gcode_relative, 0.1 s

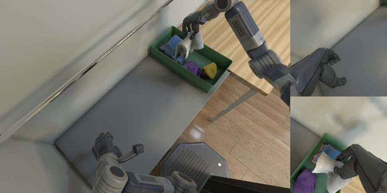R 559 -394 174, -12 5 -99, 99 0 -12, 9, tips 14 34 124, 21 57 126, 4 58 126, -13 52 122, -27 52 109. L 461 214 130, -2 -10 -99, -98 18 0, 56, tips 14 -12 124, 21 -82 125, 4 -82 125, -13 -83 122, -28 -85 110. Camera 315 171 775, 28 -28 -92, -74 -67 -3

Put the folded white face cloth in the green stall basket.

T1 G91 G1 X4.6 Y-0.8 Z-6.7 A-0.5 B0.6 C-0.1 S0.1
T2 G91 G1 X0.0 Y0.0 Z0.0 A0.0 B0.0 C0.0 S55.9
